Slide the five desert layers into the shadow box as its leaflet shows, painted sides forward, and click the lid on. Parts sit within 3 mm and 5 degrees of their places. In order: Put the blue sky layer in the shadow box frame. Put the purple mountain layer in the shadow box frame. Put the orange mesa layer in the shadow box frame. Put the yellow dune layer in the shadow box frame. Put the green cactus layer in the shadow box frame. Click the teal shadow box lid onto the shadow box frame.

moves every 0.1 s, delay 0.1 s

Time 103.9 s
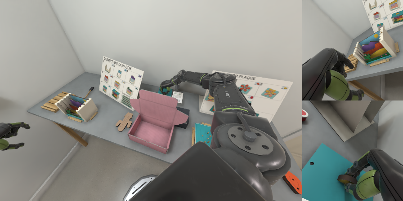C545 R526640409497600507405495531006t515529624i525549625m508551624r491541557l479540552e574565336 L365600298487592537509538408034t515487625i515420626m506456574r490460566l479461559e374557182 E466546

R497450497
R496446497
R496445496e508477497 Le499500501
R497446495e507478497
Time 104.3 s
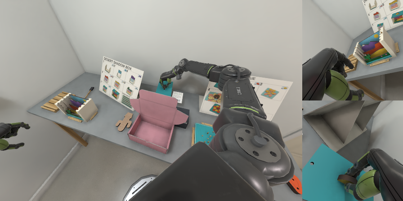C545 R524619408496600507405494531006t515529624i525550626m508551624r490542556l478541551e580556334 L365599298487592537509538408034t515487625i515420626m506456574r490460566l479461559e374557182 E466546

R498446493e507482496
R498445492e506484496
R499447490e506485495
R500446489
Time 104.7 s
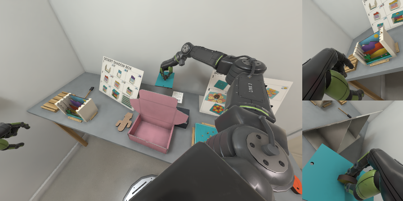C545 R523596406496600507405494531006t515529624i525550626m508551624r490542556l478541551e583548332 L365599298487592537509538408034t515487625i515420626m506456574r490460566l479461559e374557182 E466546

R498447487t504524492r500501499l500501500
R495448486499501500500
R489451484499505499500
R479455480500509499500
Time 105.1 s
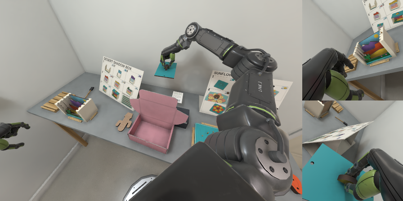C545 R522574401496600506406494533006t515529624i525550626m508551624r490543556l478542551e585542330 L364599298487592537509538408034t515487625i515420626m506456574r490460566l479461559e374557182 E466546

R471463478500513500500e498484498
R464474476500516500500e495484500
R461484477500517500500e491485502
R460492478500518500500
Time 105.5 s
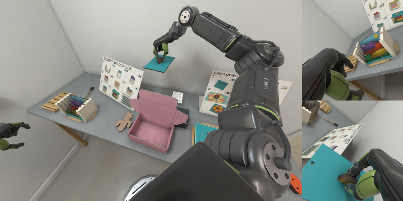C545 R509561392499600507414495551006t515529624i525550626m508551624r490543556l478542551e584536329 L364600298487592537509538408034t515487625i515420626m506456574r490460566l479461559e374557182 E466546

R460497479500518501500
R460498479500518501500
R461499480499518500500
R460499480499518500500
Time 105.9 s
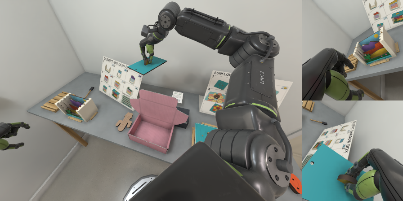C545 R491559383501600508431495572006t515529624i525550626m508551624r490543556l478542551e578530332 L365599298487592537509538408034t515487625i515420626m506456574r490460566l479461559e374557182 E466546

R460499480500519500500e463478507
R461499479500519500500e459477505
R461499479500518501500e456478503
R461499480500518501500
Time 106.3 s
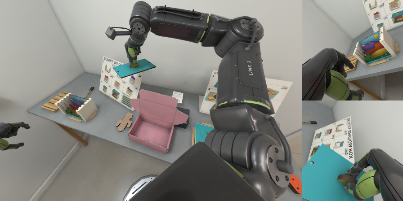C545 R474560375503600507453495588006t515529624i525550626m508551624r490543556l478542551e562521335 L365599298487592537509538408034t515487625i515420626m506456574r490460566l479461559e374556182 E466546

R462499481500518500500
R462499480500518500500
R466499482500516500500
R472499485500514500500t505524492m497490494e457492491
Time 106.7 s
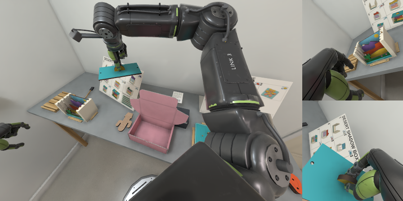C545 R457560367504600506478495597006t515529624i525550626m508551624r490543556l478542551e541514335 L365600298487592537509538408034t515487625i515420626m506456574r490460566l479461559e375557182 E466546

R482499490500509500500e470494492
R493498495500504501500
R501499499500501501500m502492496
hold
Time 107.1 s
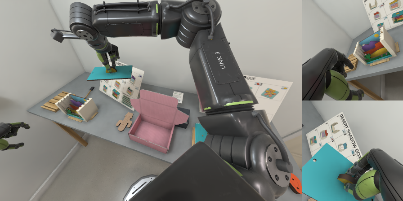C545 R450560364505600506490495599006t516529624i525550626m503550624r490543556l478542551e529512332 L365600298487592537509538408034t515487625i515420626m506456574r490460566l479461559e375556182 E466546

hold
hold
Rt502524491m499491495
B504505499
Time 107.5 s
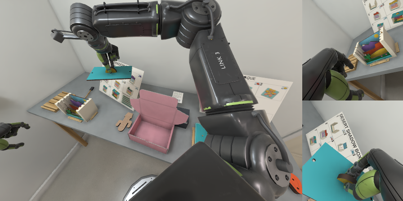C545 R450560364505600506489495599006t517529624i525550626m507550624r490543556l478542551e528512332 L365599298487592537509538408034t515487625i515420626m506456574r490460566l479461559e375556182 E466546

B510513496
B517523493
B524531491
B530539489
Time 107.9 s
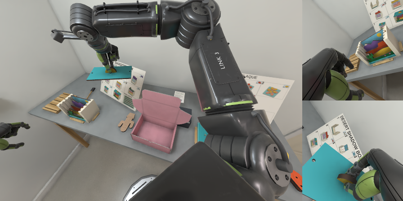C545 R449560364504600506489495599006t517529624i525550626m508550624r490543556l478542551e528512332 L364599298487592537509538408034t515487625i515420626m506456574r490460566l479461559e375557182 E466546

B535545487
B538549485
B540551485
B540551485
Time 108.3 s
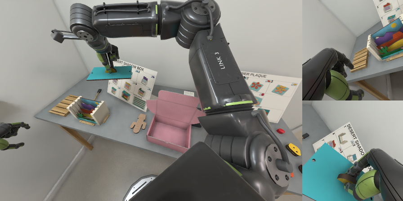C545 R450560364505600506489495599006t517529624i525550626m508550624r490543556l478542551e531512332 L365600298487592537509538408034t515487625i515420626m506456574r490460566l479461559e378557181 E466546

B539550485
Rt501524492i495488495 B537548486
B534544487
B529538489
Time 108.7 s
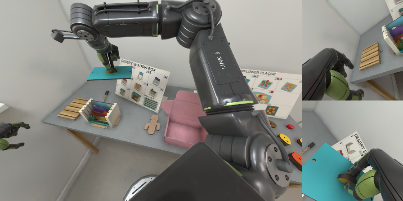C545 R451560364505600506489495599006t517529624i524551626m508550624r490543556l478542551e532512332 L365600298487592537509538408034t515487625i515420626m506456574r490460566l479461559e379556181 E466546

B523530491
B517522494
B510513496
hold
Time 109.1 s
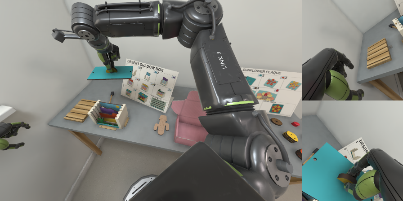C545 R451560364505600506489495599006t517529624i522551626m508550624r490543556l478542551e532512332 L366600298487592537509538408034t515487625i515420626m506456574r490460566l479461559e377556182 E466546

hold
hold
Rt500523492
hold
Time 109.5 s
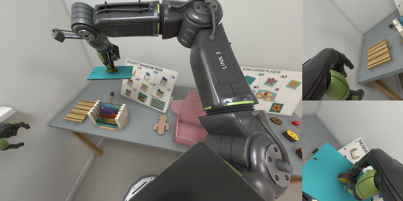C545 R451559364504600506490495599006t517529624i522551626m508550624r490543556l478542551e528512332 L365599298487592537509539408034t515487625i515420626m506456574r490460566l479461559e374556182 E466546

hold
hold
hold
hold
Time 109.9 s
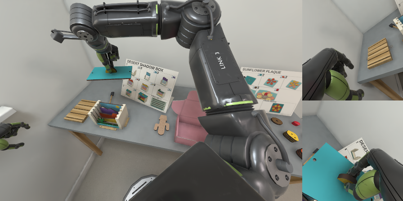C545 R450560364505600506489495599006t516529624i522551626m508550624r490543556l478542551e529512332 L365600298487592537509538408034t515487625i515420626m506456574r490460566l479461559e375556182 E466546

hold
R494511497500503500500t499523492i498488495
R486523493499506500500
R480532491499508501500
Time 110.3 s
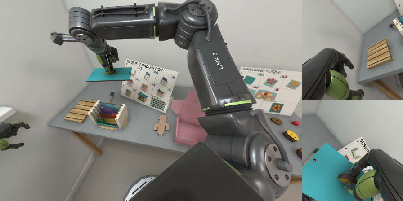C545 R448563363505600505492495600006t516529624i523550626m508550624r490543556l478542551e526512332 L365599298487592537509539408034t515487625i515420626m506456574r490460566l479461559e374556182 E466546

R478536491500509501500i498490496m497490495
R479539490500510501500e465518496
R480540490499510501500e467520495
R483542491499508501500e470523496
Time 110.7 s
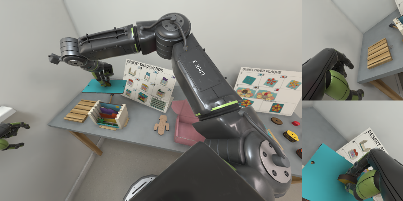C545 R439580359504600504506496600006t514529624i524550626m505551625r490543556l478542551e514519331 L365600298487592537509538408034t515487625i515420626m506456574r490460566l479461559e375556182 E466546

R487543493500506501500e475524497
R492542496500504501500e482524499
R496540498e487523500
R499532499
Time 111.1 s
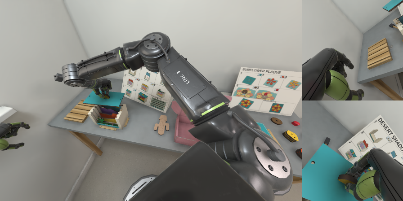C545 R433599356504600503515497599006t514529624i524550626m505551625r490543556l478542551e503529330 L365600298487592537509538408034t515487625i515420626m506456574r490460566l479461559e375557182 E466546

R501523500
R502511499
R502503499
hold
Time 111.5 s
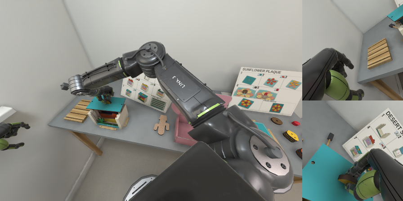C545 R433608356504600503515497599006t514529624i524550626m505551625r490543556l478542551e501535331 L365599298487592537509539408034t515487625i515420626m506456574r490460566l479461559e375556182 E466546

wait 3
R502498500
R503498501
hold
hold
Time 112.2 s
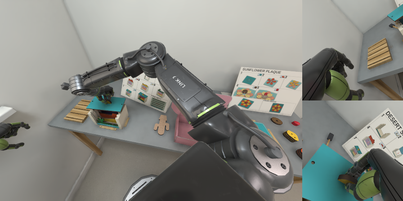C545 R433607357504600503515497599006t514529624i524550626m505551625r490543556l478542551e501535331 L365599298487592537509538408034t515487625i515420626m506456574r490460566l479461559e375556182 E466546

R501499499
R501499498500501500500
R501500495501503499500
R500501492502504498500
R499502490502505498500
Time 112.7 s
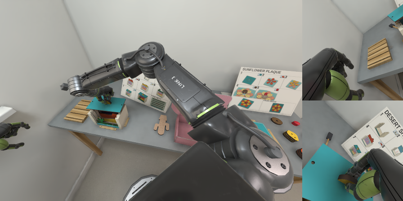C545 R433608355505600503517496598006t514529624i524550626m505551625r490543556l478542551e500536331 L365599298487592537509538408034t515487625i515420626m506456574r490460566l479461559e375556182 E466546

R499502490502505498500
R500503492502504498500
R501503494501504498500
R501502496
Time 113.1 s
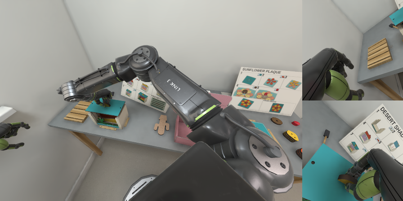C545 R432609352508599506524492597006t514529624i524550626m505551625r490543556l478542551e496537328 L365599298487592537509538408034t515487625i515420626m506456574r490460566l479461559e375556182 E466546

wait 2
R502498500
hold
R502500500
R502502499501499500500
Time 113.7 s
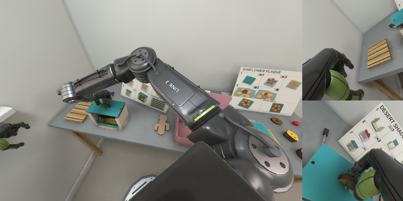C545 R432610351509599506525492597006t514529624i524550626m505551625r490543556l478542551e494538327 L365599298487592537509538408034t515487625i515420626m506456574r490460566l479461559e375556182 E466546

R502504499
R502504500
R501503500
R501503500
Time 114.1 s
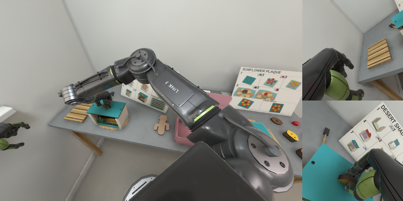C545 R432612351509599507524491597006t514529624i524550626m505551625r490543556l478542551e494539327 L365599298487592537509538408034t515487625i515420626m506456574r490460566l479461559e375556182 E466546

R501503499
R502502499
Rm500489493
hold
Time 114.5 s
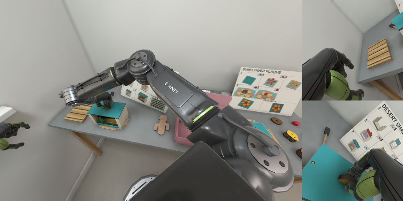C545 R432614351509599507524491597006t514529624i524550626m505551625r490543556l478542551e494540327 L365599298487592537509538408034t515487625i515420626m506456574r490460566l479461559e375556182 E466546

hold
hold
R502502500
R502504500
R502506499
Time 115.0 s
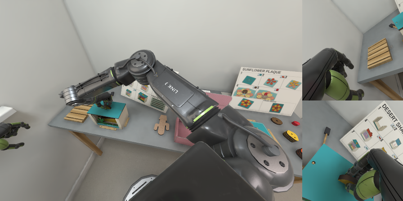C545 R432614351509599507524491597006t513529624i524550626m501551624r490543556l478542551e494540327 L365599298487592537509539408034t515487625i515420626m506456574r490460566l479461559e375557182 E466546

R502508500
R502510500500500500500m503488493
R502512500
R502512500t504523493i496488495m502490496
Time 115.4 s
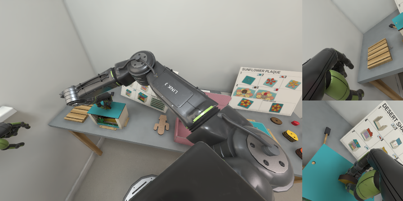C545 R432614352508599507524492597006t513529624i524550626m509551624r490543556l478542551e493541328 L365599299487592537509539408034t515487625i515420626m506456574r490460566l479461559e374557183 E466546

Re495504497
hold
hold
R503509500
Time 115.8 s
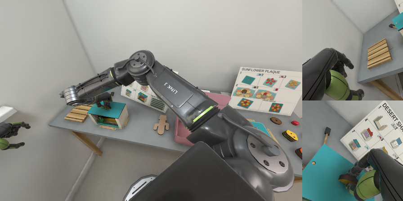C545 R431614352508599507524492597006t512530624i522550626m508551625r490543556l478542551e493540328 L365599299487592537509539408034t515487625i515420626m506456574r490460566l479461559e374557184 E466546

R503506500
R503503500
R503499499
R503496499
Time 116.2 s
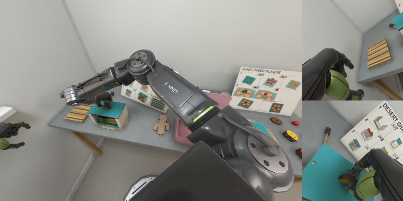C545 R432614352508599506524492597006t513529624i522550626m508551625r490543556l478542551e494540327 L365600299487592537509538408034t515487625i515420626m506456574r490460566l479461559e375557183 E466546

R502494500
R502494500
hold
hold
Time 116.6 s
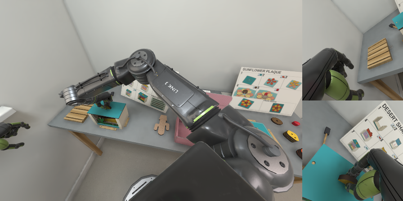C545 R432613351509599506524492597007t513529624i522550626m508551626r490543556l478542551e494539327 L365599298487592537509538408034t515487625i515420626m506456574r490460566l479461559e375556182 E466546

hold
hold
hold
hold
R502498499t502518495i498490496m498492495
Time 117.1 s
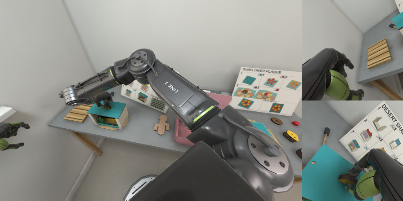C545 R432613351509599507524491597007t513529624i522550626m508551626r490543556l478542551e494539327 L365599298487592537509538408034t515487625i515420626m506456574r490460566l479461559e375556182 E466546

R502500499t501506499i500497499m499497499
Rt500499500i500501500m500501500
Rt500497499i500503500m501504500
Rt500496499i500505500m501505499
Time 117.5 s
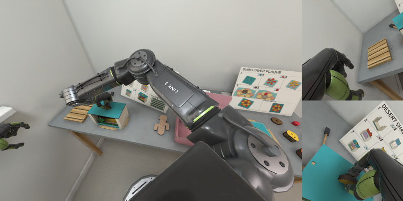C545 R432613351509599507524491597010t513527625i523552626m508552626r490543556l478542551e494539327 L365599298487592537509539408034t515487625i515420626m506456574r490460566l479461559e375556182 E466546

Rt501486499i500523499m500520499r500499504l501498503
Rt502486500i500521500m499520500l500499503
R501498499t502493500i500517499m499517500r500498507l500499504
R502489499t501501501i501507500m499507500r500499504l500499502
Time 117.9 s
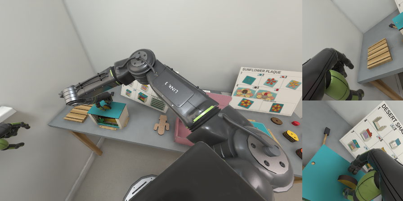C545 R432613351509599507524491597044t515514624i522573625m507573625r490541560l478541554e494539327 L365600298487592537509538408034t515487625i515420626m506456574r490460566l479461559e375556182 E466546

R502477498t500504501m499502500l501498504
R500467493i501501500r500500502l501499504
R499462484t500502500r500500502e498477492
R496466473r500500502e494480489
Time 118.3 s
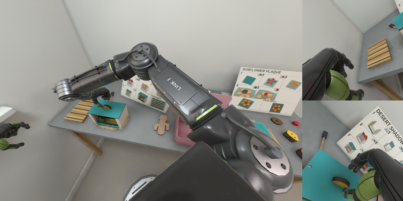C545 R432603349509599507524491597042t515518625i523575625m507575625r490541563l479539558e495535327 L365599298487592537509538408034t515487625i515420626m506456574r490460566l479461559e375556182 E466546

R495474465r500500502e492494492
R495481468l500500501e492505495
R497486476e493508497
R499492487
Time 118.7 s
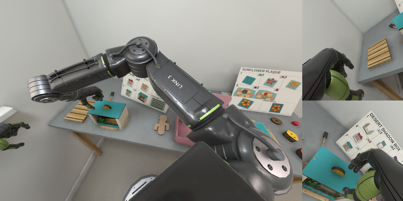C545 R429592336509599507524491597042t515519624i524575625m507575625r490540565l478539559e493530324 L365600298487592537509538408034t515487625i515420626m506456574r490460566l479461559e375556182 E466546

hold
hold
hold
hold
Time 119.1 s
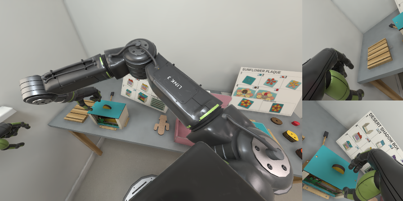C545 R429591334509599507524491597042t515519624i524575625m507575625r490541566l478539560e492531323 L365600298487592537509538408034t515487625i515420626m506456574r490460566l479461559e375557182 E466546

hold
hold
hold
hold
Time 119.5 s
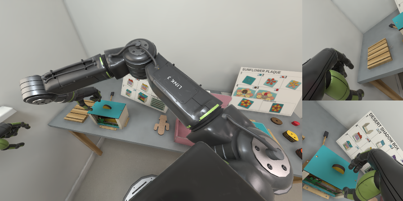C545 R429591334509599507524491597042t515519624i524575625m507575625r490541566l478539560e492531324 L365600298487592537509538408034t515487625i515420626m506456574r490460566l479461559e375557182 E466546

done
